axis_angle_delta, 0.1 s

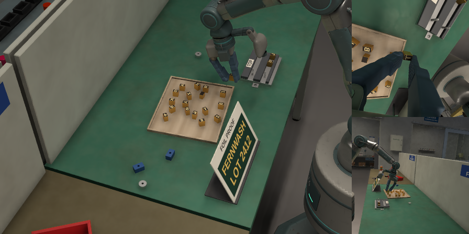R 410 -282 81, -28 8 -96, -94 21 29, 18. Base. Camera 547 1064 1225, 3 -71 -70, -100 -2 -3

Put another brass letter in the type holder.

position: -4.6 -3.9 0.0; rotation: -0.21 0.09 -0.98 2.1; gripper: 1.0
base: 0.0 0.0 0.0
